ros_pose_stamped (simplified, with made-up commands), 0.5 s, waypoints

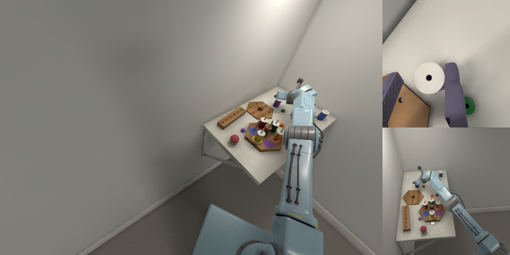R 933 8 80, 74 20 -64, 26 -97 -1, 51. Base. Camera 10 218 655, 59 28 -76, 43 -90 0
pose: {position: {x: 0.9327, y: 0.0076, z: 0.0799}, orientation: {x: -0.899, y: -0.115, z: -0.418, w: 0.058}}
gripper: {position: 0.0509}
base: {forward: 0.0000, left: 0.0000, turn_left: 0.000}

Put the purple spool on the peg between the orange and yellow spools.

pose: {position: {x: 0.9316, y: 0.0128, z: 0.0550}, orientation: {x: -0.899, y: -0.115, z: -0.418, w: 0.058}}
